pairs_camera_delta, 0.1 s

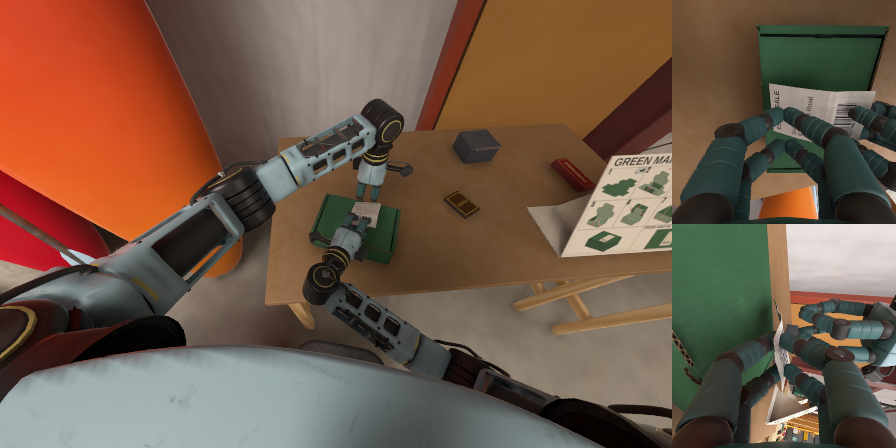R 67 -8 601, 44 -59 68, 7 -73 -68, 0, tips 19 -9 132, 19 2 128, -19 6 130, -19 -6 130. L 89 -80 627, 0 55 84, -27 81 -52, 0, tips 19 6 132, 19 -7 132, -19 -5 131, -19 7 131. Base. Head 10 57. Camera 633, 0 -54 -84

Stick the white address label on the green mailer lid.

R: position x=+0 y=+6 z=+8 rotation rx=-4.4 ry=-1.3 rz=+0.8 thumb thumb_x=+0 thumb_y=+9 thumb_z=-3 index index_x=-1 index_y=-13 index_z=-8 middle middle_x=-1 middle_y=-13 middle_z=-7 ring ring_x=-1 ring_y=+15 ring_z=-8 | L: position x=-1 y=+11 z=+13 rotation rx=+0.1 ry=+0.0 rz=+0.0 thumb thumb_x=+0 thumb_y=-5 thumb_z=-2 index index_x=+0 index_y=+7 index_z=-3 middle middle_x=+0 middle_y=+4 middle_z=-2 ring ring_x=+0 ring_y=-4 ring_z=-2 | base forward=+0 left=+0 turn_left=+0.0
